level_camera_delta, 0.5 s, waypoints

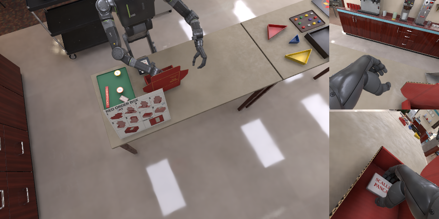R -14 1292 762, -1 100 0, 91 1 42, 61, tips 15 8 125, 21 85 126, 4 84 125, -13 85 121, -27 81 109. L 203 1104 764, -42 71 -57, -80 0 59, 28, tips 15 -25 124, 21 -68 125, 4 -68 125, -12 -68 121, -28 -71 109. Base. Camera 1309, -3 94 35, 100 3 0

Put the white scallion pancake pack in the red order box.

R500465499500500500507t500498500i500502500m500506500r500502500l500507500 L500500500500500500499t500500500i500501500m500500500r500500500l500501500 B500500500
